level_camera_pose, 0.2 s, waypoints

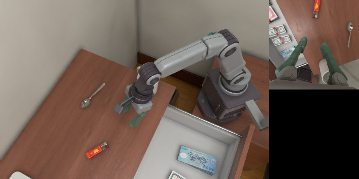R -35 783 306, -28 95 -17, -47 2 88, 43. Camera 1768, -2 89 46, 100 3 0
R491696327472595483453502588043

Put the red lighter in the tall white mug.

R479702319463590476450502586043
